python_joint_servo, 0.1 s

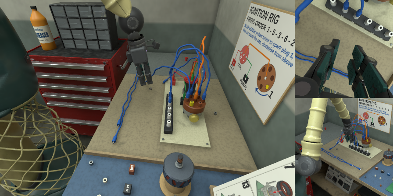R joints 151 3 -9 116 0 -24 9, 695 -328 186, 19 -6 -98, -30 -96 0, 27. Torso joints 657. Base. Camera 507 -868 520, 27 75 -61, 94 -35 -1
arm.servo_j([2.643, 0.057, -0.153, 2.025, -0.008, -0.419, 0.149])
arm.gripper.move(0.027)
torso.move(0.657)
base.move(0.000, 0.000, 0.000)

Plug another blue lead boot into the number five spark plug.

arm.servo_j([2.618, -0.005, -0.134, 1.988, 0.077, -0.535, 0.267])
arm.gripper.move(0.029)
